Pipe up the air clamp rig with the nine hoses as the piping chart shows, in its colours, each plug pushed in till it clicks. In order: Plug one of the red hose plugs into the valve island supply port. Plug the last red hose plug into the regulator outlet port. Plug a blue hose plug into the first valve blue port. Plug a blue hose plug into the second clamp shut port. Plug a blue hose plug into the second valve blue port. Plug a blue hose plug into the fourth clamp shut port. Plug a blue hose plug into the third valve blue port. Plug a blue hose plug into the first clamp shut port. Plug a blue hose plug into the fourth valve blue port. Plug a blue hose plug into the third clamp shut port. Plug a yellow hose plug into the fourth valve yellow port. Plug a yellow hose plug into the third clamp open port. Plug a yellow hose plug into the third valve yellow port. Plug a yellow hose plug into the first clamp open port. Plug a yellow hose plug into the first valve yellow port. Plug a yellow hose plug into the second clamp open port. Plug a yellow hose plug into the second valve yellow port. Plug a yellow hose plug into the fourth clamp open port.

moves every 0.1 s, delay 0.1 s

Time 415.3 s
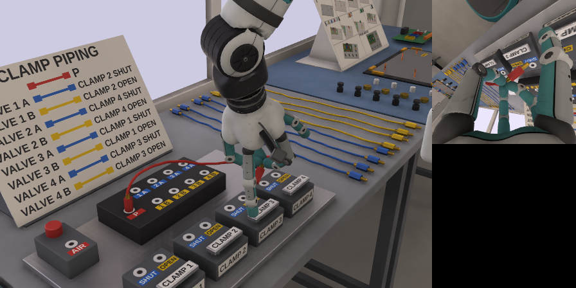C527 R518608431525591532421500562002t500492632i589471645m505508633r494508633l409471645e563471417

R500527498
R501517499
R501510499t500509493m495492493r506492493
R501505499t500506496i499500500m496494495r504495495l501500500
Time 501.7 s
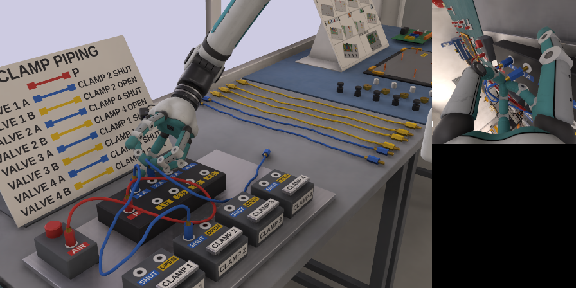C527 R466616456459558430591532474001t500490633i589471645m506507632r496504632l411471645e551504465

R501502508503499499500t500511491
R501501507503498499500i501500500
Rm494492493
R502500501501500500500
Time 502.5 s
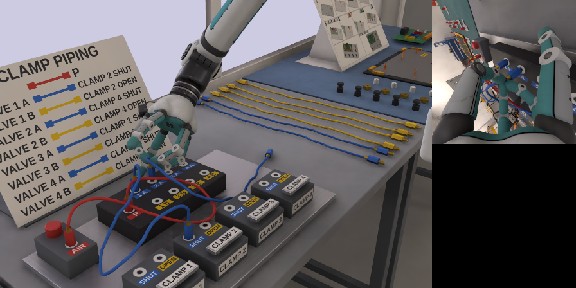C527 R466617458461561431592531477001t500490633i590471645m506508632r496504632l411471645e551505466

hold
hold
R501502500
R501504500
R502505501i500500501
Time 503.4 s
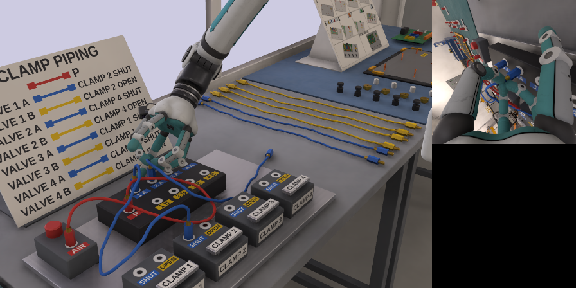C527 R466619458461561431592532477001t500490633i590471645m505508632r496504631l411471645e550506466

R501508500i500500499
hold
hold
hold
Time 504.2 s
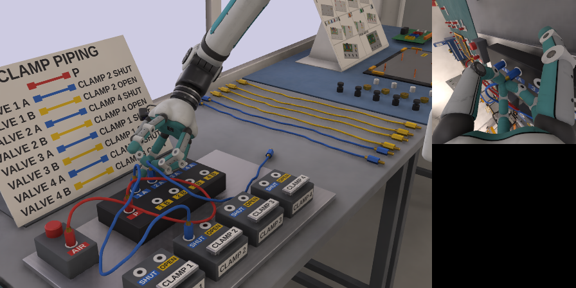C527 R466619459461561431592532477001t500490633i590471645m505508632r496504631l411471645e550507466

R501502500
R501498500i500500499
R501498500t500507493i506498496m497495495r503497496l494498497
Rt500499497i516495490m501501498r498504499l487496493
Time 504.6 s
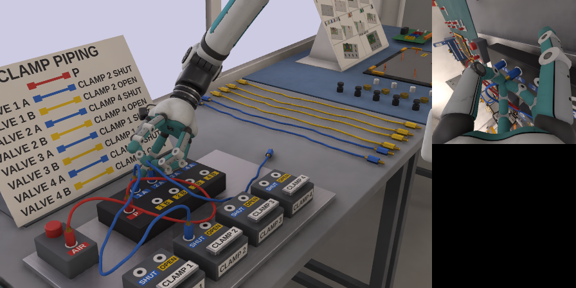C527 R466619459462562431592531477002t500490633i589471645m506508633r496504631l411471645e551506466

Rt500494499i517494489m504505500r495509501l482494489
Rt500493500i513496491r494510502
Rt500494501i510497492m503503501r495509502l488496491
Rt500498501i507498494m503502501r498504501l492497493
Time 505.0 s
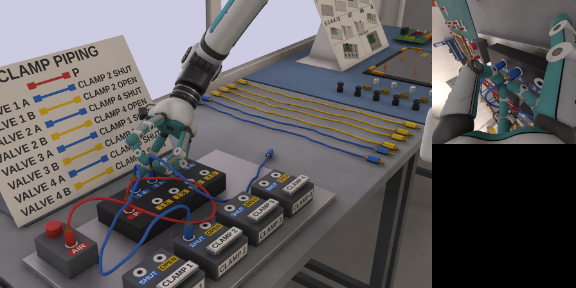C527 R466619459461562431592531477015t500484632i606465634m508512632r491512632l394466635e551506466

Ri505498496m503502501r499501500
Rr500499500
hold
Rm502501501
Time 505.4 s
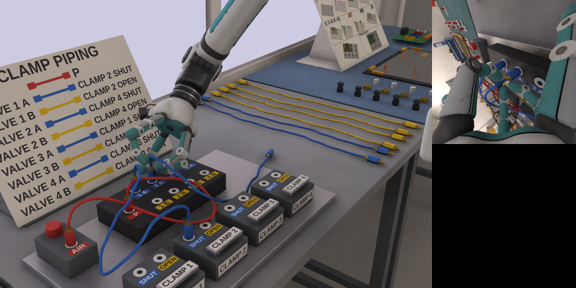C527 R466619459461562431592532477019t500483633i613463629m510514632r489514632l388463629e551506466

hold
hold
R501492501503497498500m499499500
R501486502507494495500
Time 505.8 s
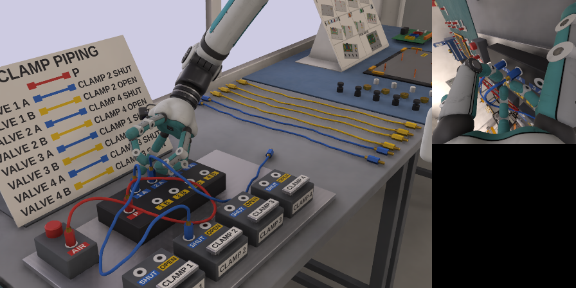C527 R466619459462562431592531477020t500483633i613463629m511515633r490514632l387463629e551505465

R501486501508491492500
R501490500506490490500
R501492500505491490500
R501494501504491490500
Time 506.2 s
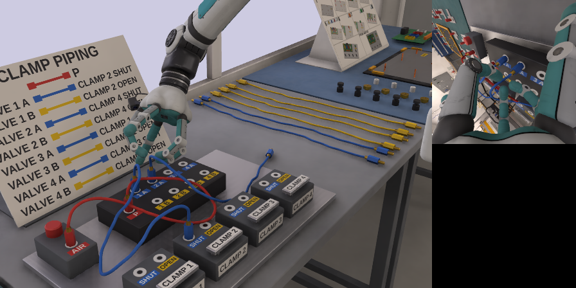C527 R467614459479573435597521493019t500483633i612463629m510514633r490514632l387463629e549504462

R501494500504490488500
R501493500505489487500
R501486499507491491500
R502478498509494495500t500498500m501501500r499502500
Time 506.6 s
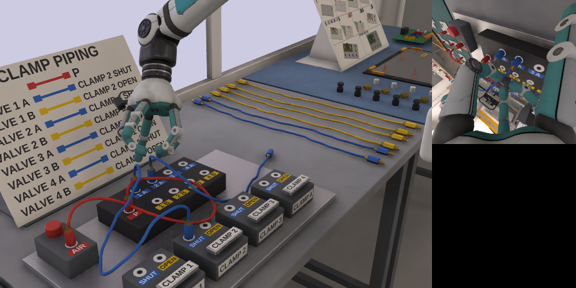C527 R467612459502579439600503509019t500483633i612463629m510514633r490514632l387463629e546510459

R502465496512495499500t500495500m503504500r497504500
R503455494515494501500t500492500m505507500r495507500
R502449493520494503500t500491500m506508500r495508501
R503447492525495504500
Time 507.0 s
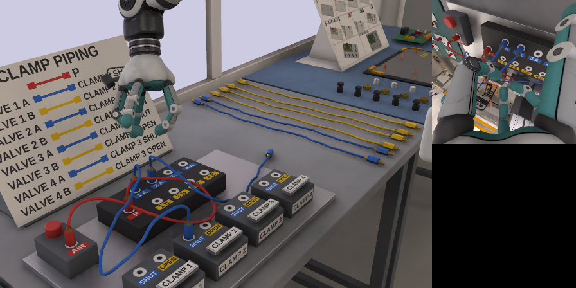C527 R468596458507590457599500517030t500477633i612463629m513518633r486518632l387463629e550491450

R508448496526496505500r498503500
R516452503523498504500
R528467515516501503500
R538483526509505502500t500503500m499498500r501498500
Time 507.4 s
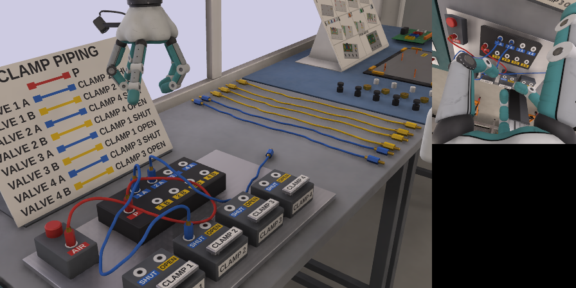C527 R472575459501600492598500521040t500472633i612463629m517523633r484522632l387463629e564471439

R542495532504507500500t500507500m497495500r503496500
R543500533502507499500t500510500m495493500r505493500
R543503532501507499500t500505500m497496500r503496500
R543503532501507500500t500504500m496496500r503496500
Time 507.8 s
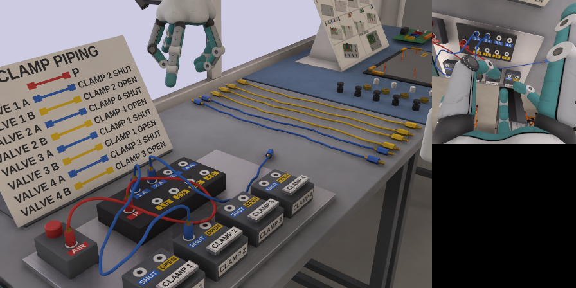C527 R490573473500600498599500511027t500480633i612463629m513518633r487518633l387463629e576463442

R543505532501508500500t500500499m499499499r501499499
R543509532501508500500t500504497i499501501m497496497r502497498l503501503
R540517530501508500500t500502500i500500499m498498500r502498500l500501500
R536525528501508499500t500502499i500501500m498498499r501498499l501501501
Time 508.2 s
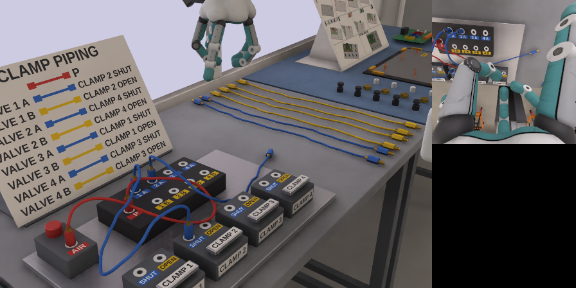C527 R508577488499600499600501499021t500482631i612463630m511515631r489515632l388463630e584459446

R531534524501507499500t500505497i496501503m497496497r503496497l504502504
R527540521501507500500t500500501i501500499m501500500r500500501l499499499
R525543518501508500500t500502499i499500502m499498499r501498499l501500501
R523544516501508500500t500497503i503499498m501502503r499501503l497499497
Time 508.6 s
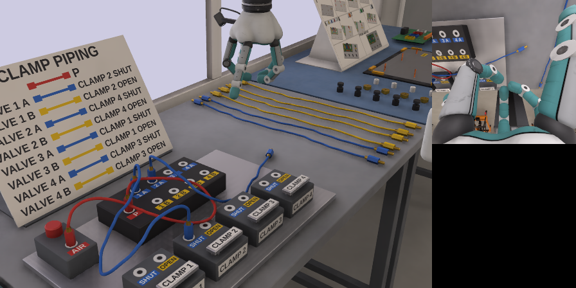C527 R521593498500600499599500487015t500485631i610464631m509513630r491513631l390464631e582464454

R518546513501508500500
R514549510500507500500
R508549505501507500500r500501500
R504546502501507500500
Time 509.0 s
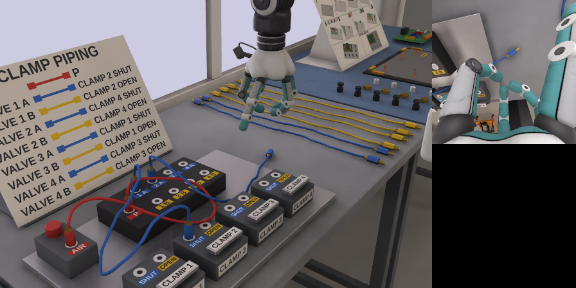C527 R528615504500600499597499476018t500483633i613463629m510514633r490514633l387464629e575473464

R502535500501505501500
R502523500500503501500
R501513499500502500500
R501507500
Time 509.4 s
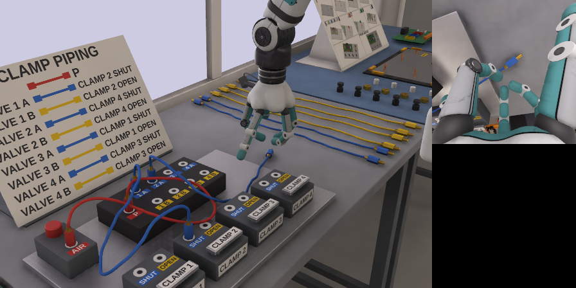C527 R528629504500600500595500469018t500483633i613463629m510514633r490514633l387463629e570481468

R501502500
hold
hold
R501506499500498501500
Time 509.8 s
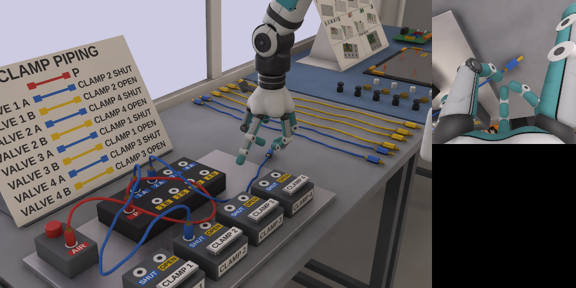C527 R528630504500600500595500468018t500483633i613463629m510514633r490514633l387463629e569481468

R502514498500495501500
R502517499500495501500
R501515499500495501500
R502513499
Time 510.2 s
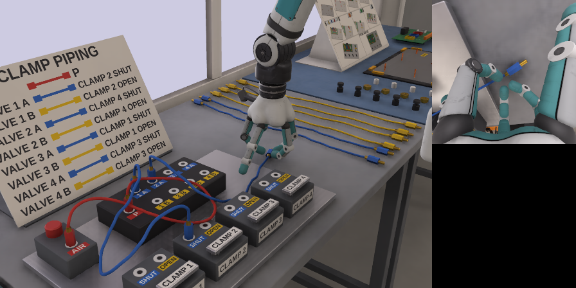C527 R528637503499600500597501475018t500483633i613463629m510514633r490514633l387463629e567486471

R502511499
R502508499500499500500
R502506500
R502506499
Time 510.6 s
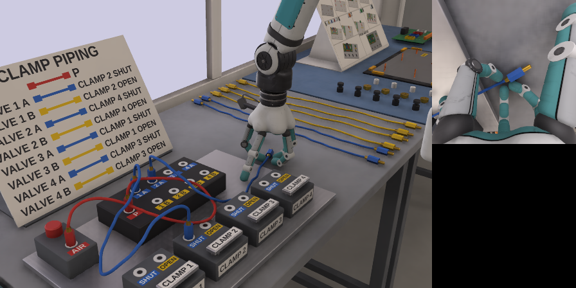C527 R529641503498600499597501477018t500483633i613463629m509514633r490514633l384462626e566488472

R502505498
R502505498t500504500m499497500r502497500
Rt500505500m498496500r502496500
hold
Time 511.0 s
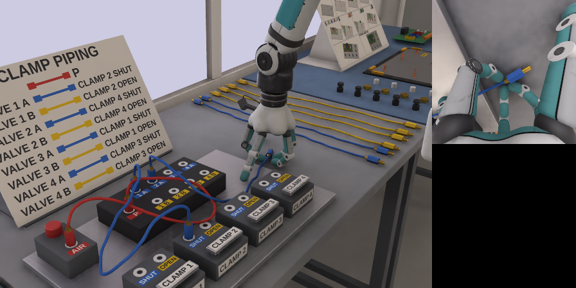C527 R529641503498600498597502477012t500486632i613463629m508512632r492512632l384462625e566489473

Rt500504501m498497501r502497501
Rt500504501m498497501r502497501
Rt500504501r502497501
Rt500505501m501501501r503497501
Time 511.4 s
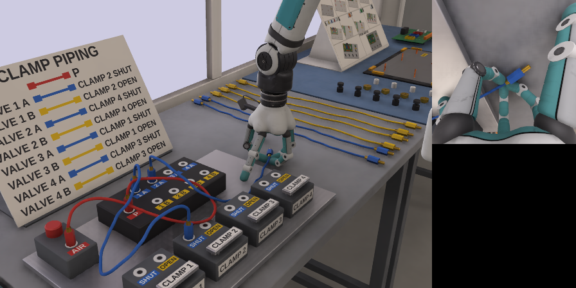C527 R529641503498600498597502477005t500491633i613463629m507509632r493509633l384462625e566489473

Rt500499500r503496500
Rt500502499m499498499r502498499
Rt500506495i498501502m496494496r504495496l505501505
Rt500511492i495502505m494491493r506493493l506502506
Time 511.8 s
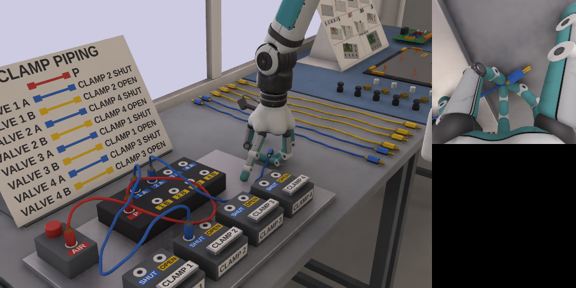C527 R529641503498600498597502477004t500491633i613463629m507509632r493508633l384462625e566489472

Rt500511491i494502506m493491493r507492492
R502503498i494502505
R502500498i492502506
R503496498i491503507
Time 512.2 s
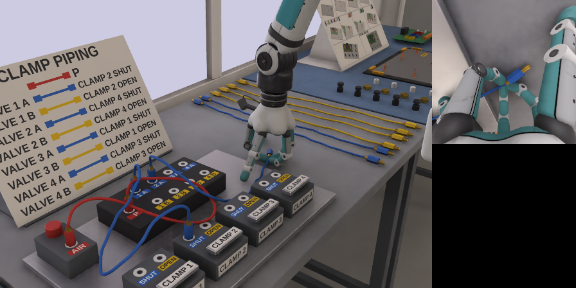C527 R529641503498600499597502477003t500492632i608465634m506509632r494507632l384462626e566488472

R503493498i492502506
R502491499l506502505
R501489500501500499500l506502505
R501489500t500507495m496494496r505495496l506502505
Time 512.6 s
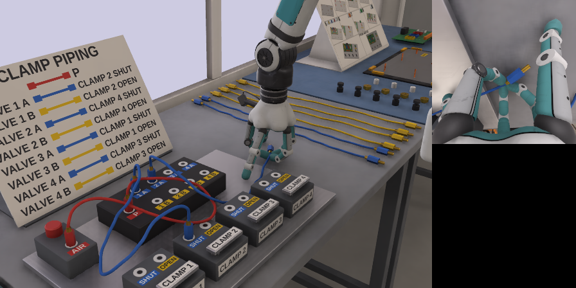C527 R529637503499600500597501477003t500492632i597468642m506509632r494507632l391464632e567485470

R502491500t500505497i502500498m497496498r503497498l506502505
R502495500l506502505
R501498500r503497497l506502504
Rl506503504
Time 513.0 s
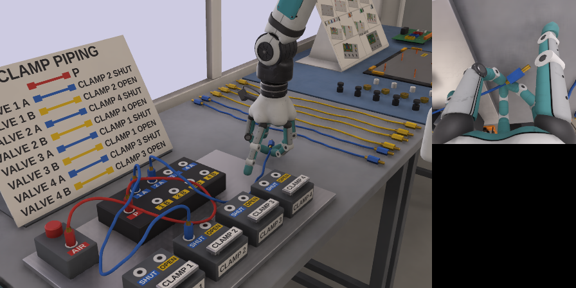C527 R529635503499600500597501477004t500491633i595469643m506509633r493508633l398466638e568484470

Ri505498497l506503504
Rl506502504
Rl507502504
Rl507502504
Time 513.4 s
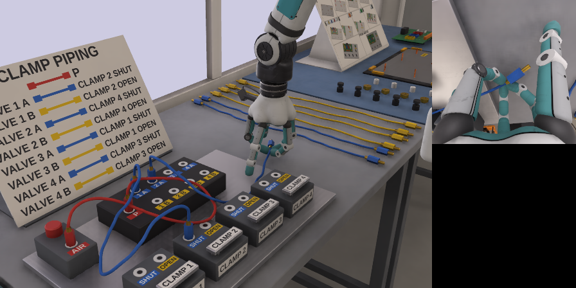C527 R529635503499600500597501477004t500491633i598468641m506509633r493508633l405469642e568484470

R501500499
Rl504501502
hold
Rt500507495m497495496r504495496
Rt500508494m496494495r505495495
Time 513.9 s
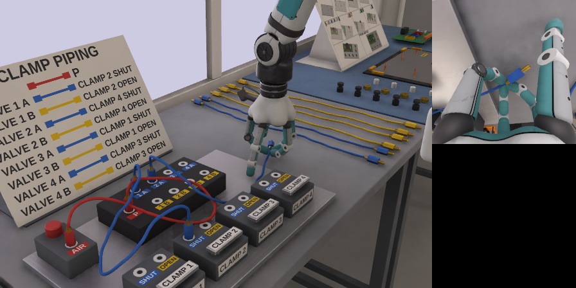C527 R529635503499600500597501477004t500491633i599468641m506509633r493508633l410470645e568484470

R501498500r505494495
R497489498500499500500
R493476495499497500500t500506495m497495496r504495496
R488462491498495500500t500505496m497496497r503496496
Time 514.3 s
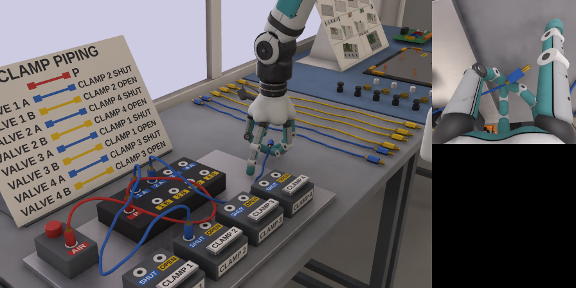C527 R528632502499600500598501478004t500492633i599468641m506509632r494508633l411471645e569481467

R485454488498494500500
R484450486497494500500m497495496r504496496
R485451482494493500500t500507495m496494496r504495496
R489458472487492501500t500508494m496494495r505494495
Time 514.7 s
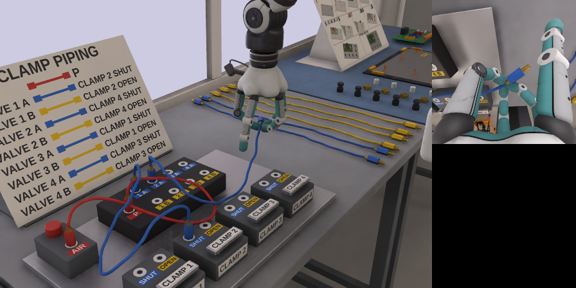C527 R521612496500600496599500487004t500492633i599468641m506509632r493508633l411471645e575470458

R495468461481492502500t500509493m495493494r506493494
R502480453476493502500t500510492m495492493r506493493
R508490448472493501500t500511491m494491493r507492492
R509495447470494500500
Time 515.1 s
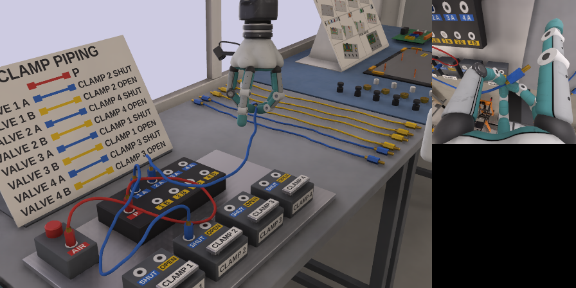C527 R519599477500594467600500499003t500492633i599468641m506509632r494508633l411471645e577467456

R509498451472496501500
R508500465479504511500
R506501479486514521500
R507503482488518523500
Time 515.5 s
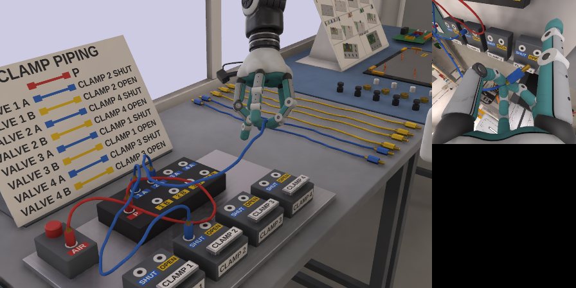C527 R522598458490577437599511498003t500492632i599468641m506509632r494508633l411471645e578468459

R507508480487517520500
R505522480488511513500
R504534483490505506500
R503533490t500509493m495492494r506493494
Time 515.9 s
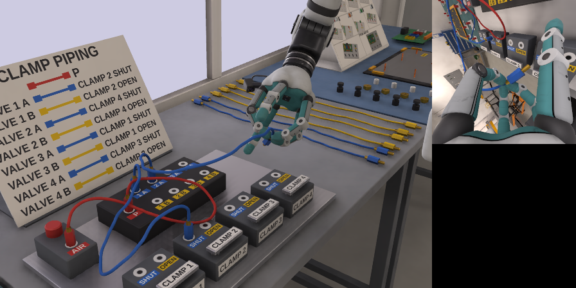C527 R523604449460559430592531475003t500492632i599468641m506509632r494508633l411471645e575476468

R502525497t500506495m497495496r504496496
R503515500t500507494m496494495r504495495
R503509500t500505496m497496497r503496496
hold
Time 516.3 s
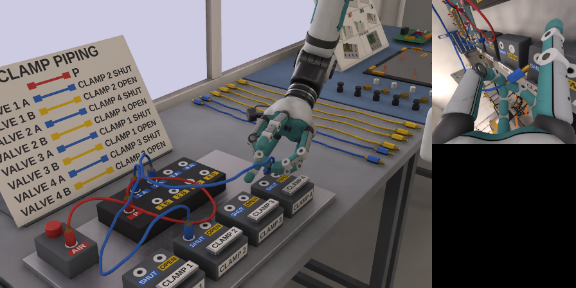C527 R523614448459557428591531473003t500492633i599468641m506509632r494508633l411471645e571482472

hold
hold
hold
hold
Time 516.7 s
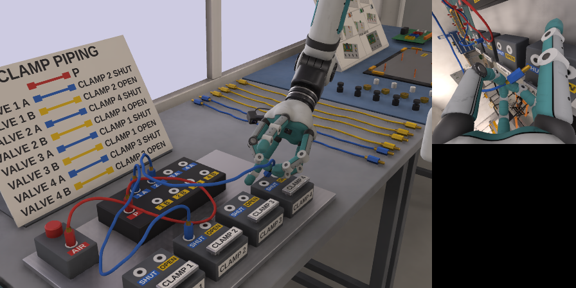C527 R524615448459557428591531473004t500492633i599468641m506509632r494508633l411471645e571482472

hold
R501488500503499499500
R501476500508496497500
R503469500511486492500
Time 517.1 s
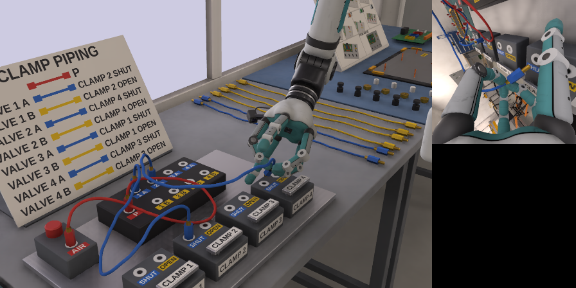C527 R523612448461560430592531475004t500492633i599468641m506509632r494508633l411471645e574476467

R504468502512477487500t500506496m497495497r504496496
R504476506512471484500t500507495m496494496r504495495
R506485507511468483500t500508494m496493495r505494494
R509491508509467486500t500509493m495493494r506493494
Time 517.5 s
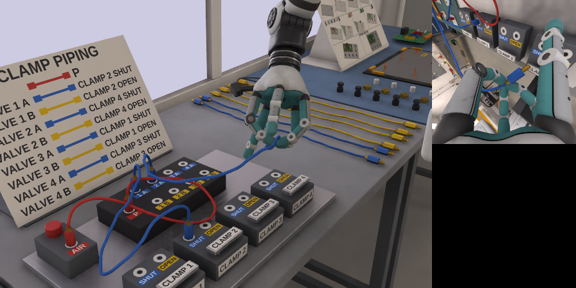C527 R526601449499576435598514514004t500492633i599468641m506509632r494508633l411471645e574470456

R511493509508468491500t500510492m495492493r506492493
R513494510507468497500t500511491m494491493r507492492
R515496511505468501500
R515497511503469502500
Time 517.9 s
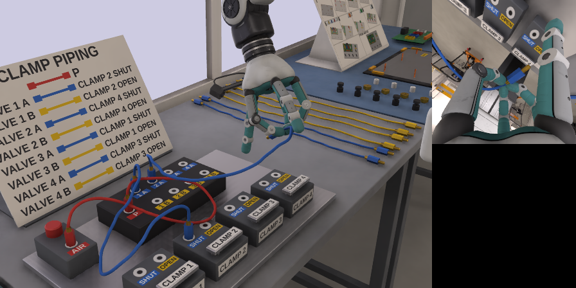C527 R532598454534582453581500559003t500492632i599468641m506509632r494508633l411471645e570470451

R514498511502469502500
R514499511502469503500t500509493m495492494r506493494
R514500510502469503500t500508494m496493495r505494495
R515500510502469503500t500509493m495492494r506493494
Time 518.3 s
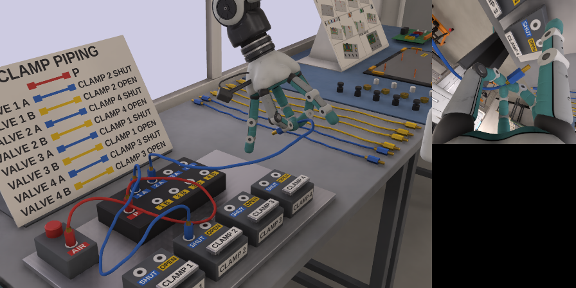C527 R538598460547585476544501590003t500492633i599468641m506509632r494508633l411471645e570468446

R515500510501469503500t500510492m494491493r506492493
R514499510501469503500t500511491r507492492
R514500511500469503500
R515501510500469503500t500508494m496493495r505494494
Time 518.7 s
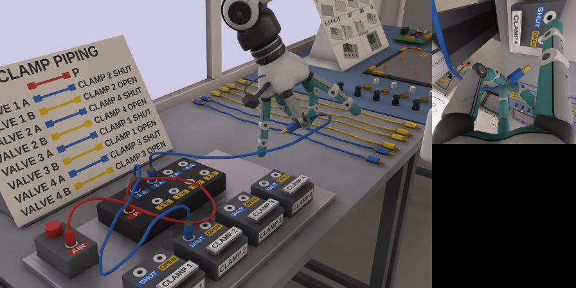C527 R544598465549587501498500600003t500492633i599468641m506509632r494507633l411471645e574464441

R515502510500469503500t500506495m496494496r505495495
R514503510499470504500t500508494m496493495
R514506509499470503500t500509493m495492494r506494494
R514510509499470503500t500510492m495492493r506493493
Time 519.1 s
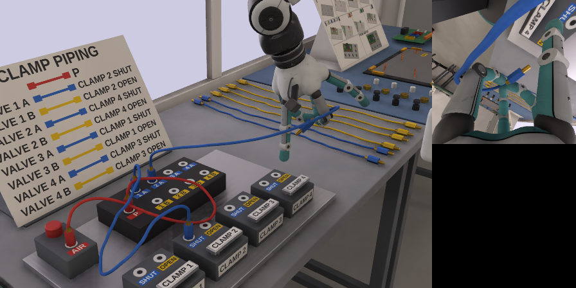C527 R549600470539590520452501588003t500492633i599468641m506509633r493508633l411471645e580459438

R512516507498472503500t500511491m494491492r507492492
R508526504498480502500
R505534502499488501500
R502531500500494501500
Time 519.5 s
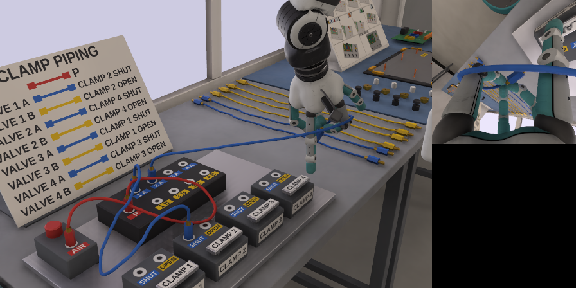C527 R553610473527591530424501565003t500492632i599468641m506509632r493507633l411471645e576462439

R501523498
R501515498
R502508499
R502503500500500500500
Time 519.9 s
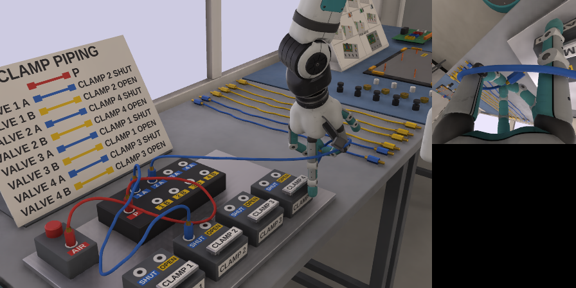C527 R552619472526591531422500563003t500492632i599468641m506509632r493507633l411471645e570467441

hold
hold
hold
hold
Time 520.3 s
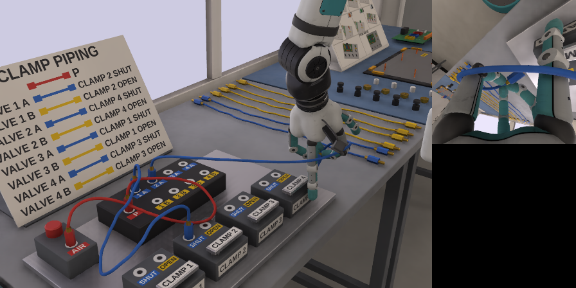C527 R552620472526591531422501563003t500492632i599468641m506509632r493507633l411471645e570467441

R497504497500499501500
R494509495501499501500
R495509495
R498505497t500509493m495492494r506493494
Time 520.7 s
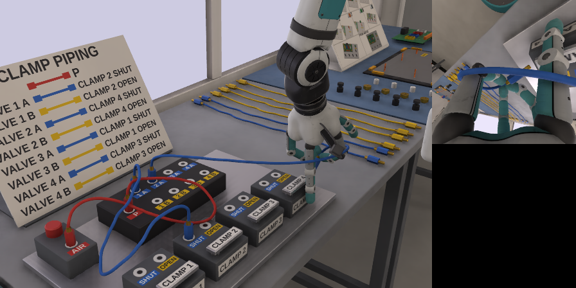C527 R550623471525591532422500563003t500492632i599468641m506509632r493507633l411471645e566469441

R499502498t500508494m496493495r506494494
R500500498t500509492m495492493r506493493
R499496497t500510491m494491492r507492492
R498493496
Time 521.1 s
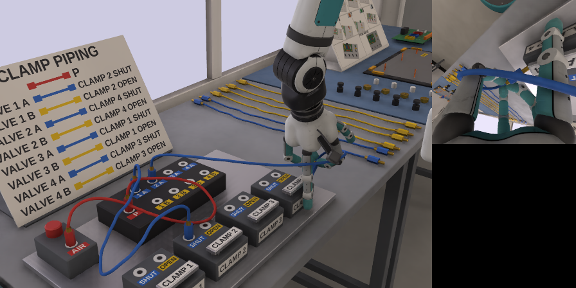C527 R550623470525591532422500562003t500492632i599467641m506509633r493507633l411471645e566470440

R498492495t500510492m495491493r506493493
R498491494m494491492r507492492
R497492493t500510491
R497493493t500509493m495492494r506493494
